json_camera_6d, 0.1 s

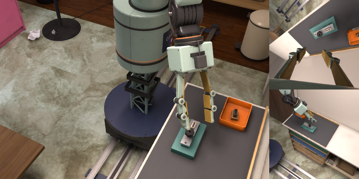R 202 94 999, 14 97 18, 90 -20 38, 80. Base. Camera 976, -1 -69 -72
{"arm": {"position": [0.202, 0.094, 0.999], "rotation": [-0.406, -0.111, 0.907, 0.903, -0.205, 0.379], "gripper": 0.080}, "base": [0.000, 0.000, 0.000]}

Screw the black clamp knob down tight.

{"done": true}
